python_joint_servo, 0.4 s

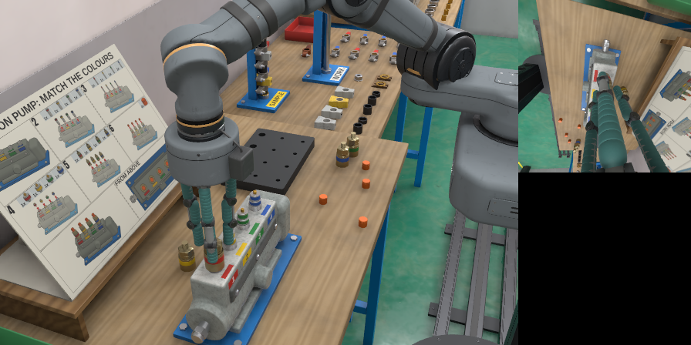R joints 5 -59 47 66 -23 79 -109, 488 358 942, 0 0 -100, 63 77 0, 37. Torso joints 750. Base. Camera 182 950 1512, 30 -78 -56, -94 -34 -3
arm.servo_j([0.093, -1.035, 0.820, 1.156, -0.393, 1.380, -1.906])
arm.gripper.move(0.037)
torso.move(0.750)
base.move(0.000, 0.000, 0.000)

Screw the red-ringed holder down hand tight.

arm.servo_j([0.079, -1.018, 0.810, 1.178, -0.387, 1.365, -2.341])
